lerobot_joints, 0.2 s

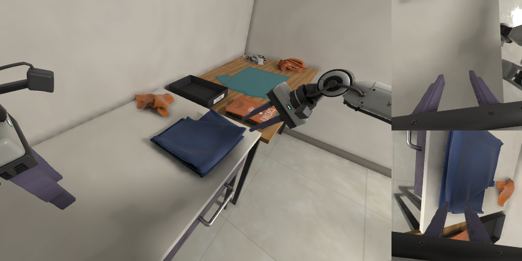R joints 64 77 -61 103 -82 56 75, 538 -324 932, 48 42 -77, 63 44 64, 38. L joints 100 51 -75 122 106 -104 18, 363 196 1010, 4 -1 -100, -82 -57 -3, 58. Torso joints 315. Base. Head -14 41. Camera 151 -21 1292, 73 -19 -66, -25 -97 0
{"right_j1.pos": 63.5, "right_j2.pos": 76.8, "right_j3.pos": -61.0, "right_j4.pos": 102.9, "right_j5.pos": -82.0, "right_j6.pos": 56.3, "right_j7.pos": 74.7, "right_grip.pos": 30, "left_j1.pos": 99.8, "left_j2.pos": 51.1, "left_j3.pos": -74.6, "left_j4.pos": 121.9, "left_j5.pos": 105.8, "left_j6.pos": -104.4, "left_j7.pos": 18.4, "left_grip.pos": 46, "t1.pos": 315.3, "forward.pos": 0.0, "left.pos": 0.0, "turn_left.pos": 0.0, "pan.pos": -14.4, "tilt.pos": 41.4}

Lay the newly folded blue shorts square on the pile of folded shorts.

{"right_j1.pos": 63.0, "right_j2.pos": 77.4, "right_j3.pos": -61.0, "right_j4.pos": 103.5, "right_j5.pos": -81.9, "right_j6.pos": 55.1, "right_j7.pos": 74.4, "right_grip.pos": 30, "left_j1.pos": 100.2, "left_j2.pos": 44.1, "left_j3.pos": -75.3, "left_j4.pos": 123.3, "left_j5.pos": 102.1, "left_j6.pos": -100.9, "left_j7.pos": 25.3, "left_grip.pos": 46, "t1.pos": 315.6, "forward.pos": 0.1, "left.pos": 0.1, "turn_left.pos": 0.0, "pan.pos": -14.5, "tilt.pos": 41.4}
